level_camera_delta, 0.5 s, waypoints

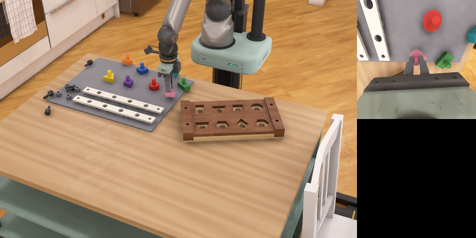R -51 1037 1588, 0 100 -1, 34 1 94, 14. Camera 1098, -1 60 80, 100 1 0

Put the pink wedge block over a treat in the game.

R548437413500435500486
